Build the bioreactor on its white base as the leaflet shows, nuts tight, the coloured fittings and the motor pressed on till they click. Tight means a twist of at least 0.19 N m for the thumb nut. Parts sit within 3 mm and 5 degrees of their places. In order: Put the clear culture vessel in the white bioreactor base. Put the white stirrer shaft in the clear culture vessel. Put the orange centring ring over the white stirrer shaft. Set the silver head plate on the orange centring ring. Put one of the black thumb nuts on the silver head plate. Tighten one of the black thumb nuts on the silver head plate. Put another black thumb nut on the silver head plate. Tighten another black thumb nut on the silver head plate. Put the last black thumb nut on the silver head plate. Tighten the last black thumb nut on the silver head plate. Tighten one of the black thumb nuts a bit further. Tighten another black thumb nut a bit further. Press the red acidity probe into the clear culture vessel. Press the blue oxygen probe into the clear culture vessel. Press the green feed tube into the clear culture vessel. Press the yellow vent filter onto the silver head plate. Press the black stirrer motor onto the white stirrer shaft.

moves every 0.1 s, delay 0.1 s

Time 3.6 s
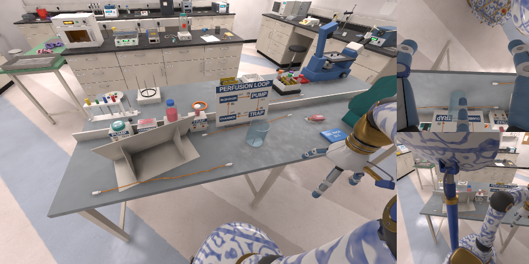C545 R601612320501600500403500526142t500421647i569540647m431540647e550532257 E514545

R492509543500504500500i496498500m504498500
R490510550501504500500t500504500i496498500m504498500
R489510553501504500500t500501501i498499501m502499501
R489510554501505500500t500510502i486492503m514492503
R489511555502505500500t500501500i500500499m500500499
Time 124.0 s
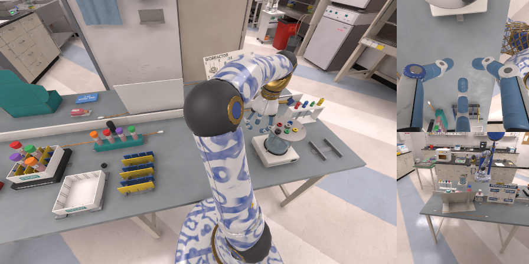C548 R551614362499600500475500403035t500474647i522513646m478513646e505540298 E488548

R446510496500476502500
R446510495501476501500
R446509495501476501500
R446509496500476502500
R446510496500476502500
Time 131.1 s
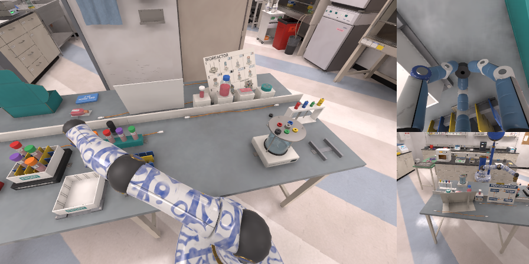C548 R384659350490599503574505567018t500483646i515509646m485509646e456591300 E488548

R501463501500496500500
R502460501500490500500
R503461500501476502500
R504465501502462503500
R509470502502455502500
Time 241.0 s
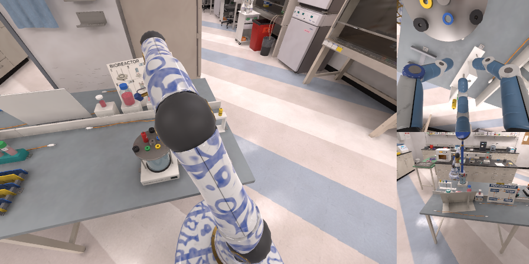C548 R475605380500600500476500597036t500474646i522513646m478513647e496545300 E488548

R541513537500489500500
R541513536500489500500
R541513536501489500500
R540514536501489500500
R539518535501489500500
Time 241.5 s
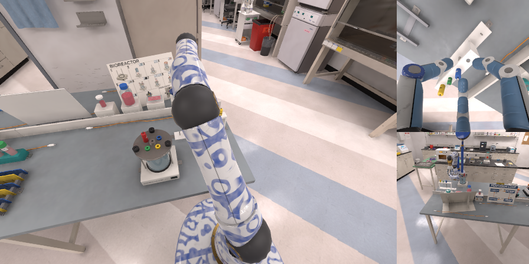C548 R495611397500600499458501591036t500474646i522513646m478513647e501552317 E488548

R536523532501490500500
R525525522501494500500
R513524511
R504514504
hold
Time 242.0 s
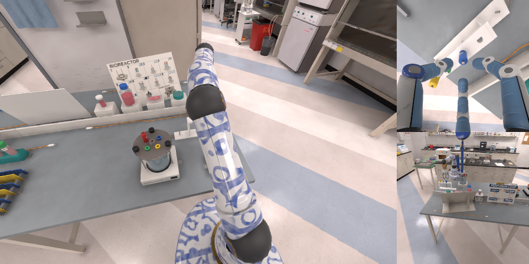C548 R506623408500600499449500586036t500474646i522513646m478513647e505559327 E488548

R500500500
hold
hold
hold
R499506500m501499500
R499513501t500506498i492495497m509495497
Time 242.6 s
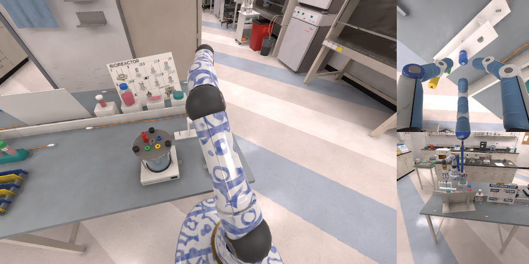C548 R506625408500600500449500586035t500474646i522513646m478513647e505559327 E488548

R500518501t500501500i499499500m502499500e494505502
R501520500t500504499i495497498m506497498
R500519499t500511496i486492494m514492493
R500516499t500500501i499500500m501499500
R500509500t500504499i494497498m506496498
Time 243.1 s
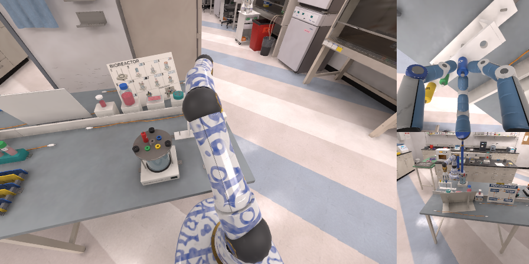C548 R506633408500600500449500586016t500482644i513508643m488507643e503561328 E488548

Rt500494503i508505504m491505504
Rt500496502m491505504
Rm490506504
Rt500502500i499499501m501499501
Rt500506500i496497500m506496499
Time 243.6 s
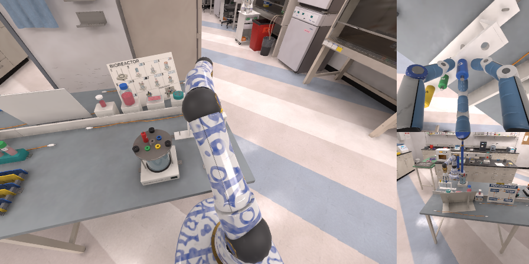C548 R506635408500600500449500586031t500477647i520512647m479512648e503561328 E488548

Ri495497500
Rt500505500i495497500m506497499
Rt500505500i495497500m505497500
Rt500506500i495497500m504498500
Rt500504498i494497497m505497497
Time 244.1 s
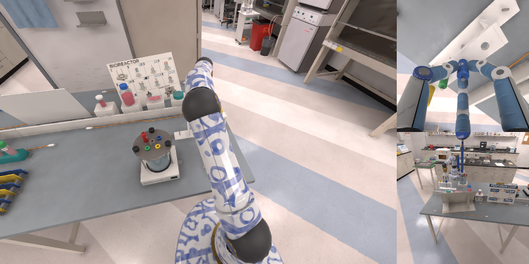C548 R506634408500600500449500586016t500485648i514508648m486508647e503561328 E488548

Rt500513492i483490489m516490489
Rt500521486i473484479m526485480
Rt500524485i471483477m529484478
Rt500523486m528484479
hold
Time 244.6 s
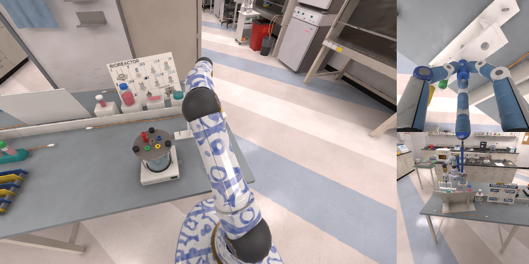C548 R506635408500600500449500586012t500486646i512507646m488507646e503561328 E488548

hold
R500486500
R500471500
R500458499
R500450500
R500447500
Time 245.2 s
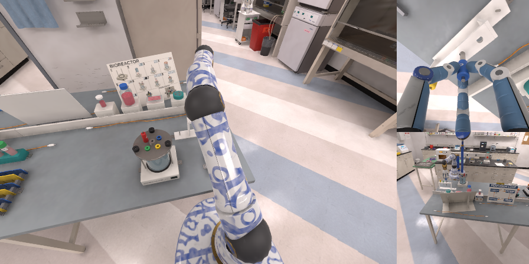C548 R506618408500600500449500586012t500486646i512507646m488507646e506558327 E488548

R497449496
R486458485499504500500
R475467473499507500500
R469472466499509500500e485482471
R468475464499510500500
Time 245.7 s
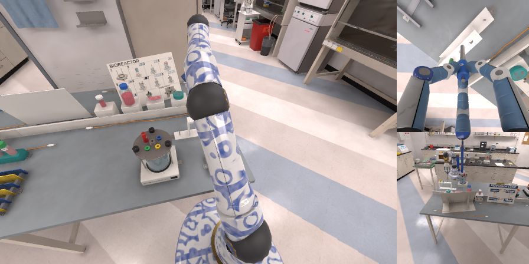C548 R495595396500600500459500591012t500486646i512507646m488507646e504552319 E488548

R467476464499510500500
R468476464500510500500
R468477463500510501500
R467477463499510501500
R467476464499510500500
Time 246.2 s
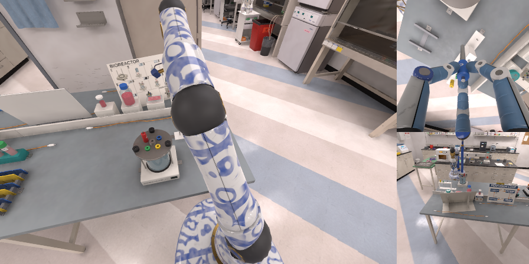C548 R479584378499600500475499597012t500486646i512507646m488507646e500544303 E488548

R467476465499510500500
R467477464499510500500
R469482465499510500500
R474500470499508501500
R481519478499505501500e499494479
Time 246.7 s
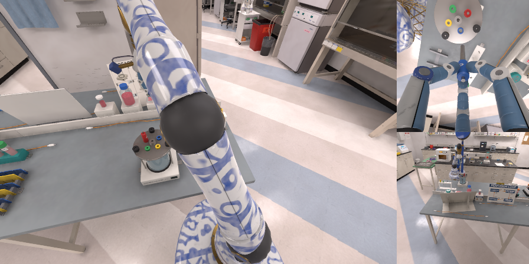C548 R461577359499600500494500600012t500486646i512507646m488507646e499540292 E488548

R490528489
R496527497
R500516500
hold
hold
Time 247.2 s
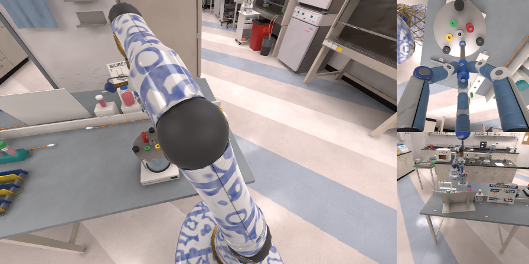C548 R459586357498600499495500600012t500486646i512507646m488507646e499539287 E488548

hold
R500504500
R500509499
R500510499
R500510500
R500513500
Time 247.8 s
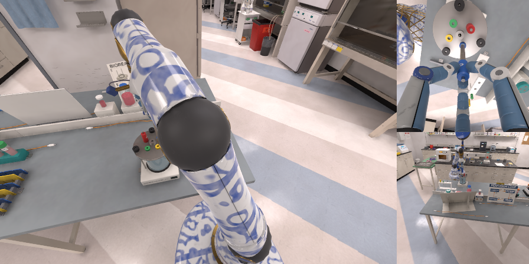C548 R459589357498600499495501600012t500486646i512507646m488507646e499539287 E488548

R500516500
R500522500
R500528500
R500531499t500522487i473482478
R501531499501500500500
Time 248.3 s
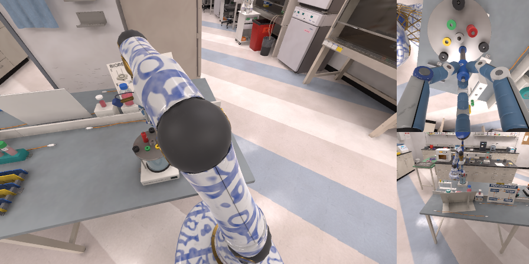C548 R459602357499600499495501600012t500486646i512507646m488507646e499539286 E488548

R501529500
R500527500
R500520500
R501513500
R501509500
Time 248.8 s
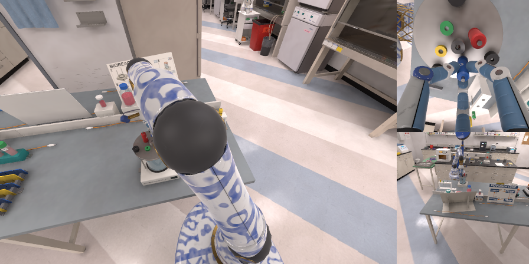C548 R459616357498600500494500600012t500486646i512507646m488507646e498539286 E488548

R500510500e494503499
R500510500
Ri472484479
R500506500
R500502500
